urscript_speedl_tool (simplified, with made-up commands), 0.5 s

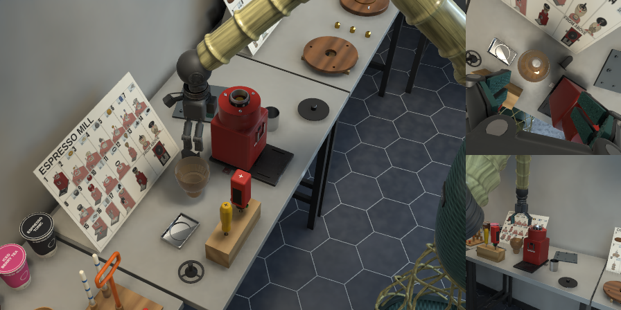R -96 1224 1151, 1 100 1, 21 -1 98, 112. Base. Camera 1452, 0 75 66, 100 0 0

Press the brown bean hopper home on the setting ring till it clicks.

speedl(in_tool([0.032, -0.060, 0.150, 0.00, 0.00, 0.00]), a=5)
rq_move(0)
set_base([0.000, 0.000, 0.000])
